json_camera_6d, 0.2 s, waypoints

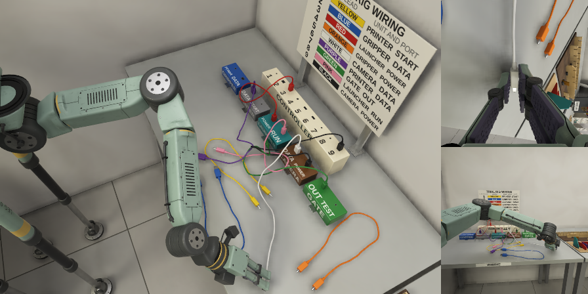R 101 329 826, 71 53 47, 67 -29 -68, 11. Base. Camera 896, 0 -57 -82
{"arm": {"position": [0.101, 0.329, 0.826], "rotation": [0.224, -0.798, 0.560, 0.673, -0.289, -0.681], "gripper": 0.011}, "base": [0.000, 0.000, 0.000]}

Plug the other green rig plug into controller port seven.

{"arm": {"position": [0.100, 0.329, 0.830], "rotation": [0.217, -0.801, 0.558, 0.674, -0.291, -0.679], "gripper": 0.000}, "base": [0.000, 0.000, 0.000]}
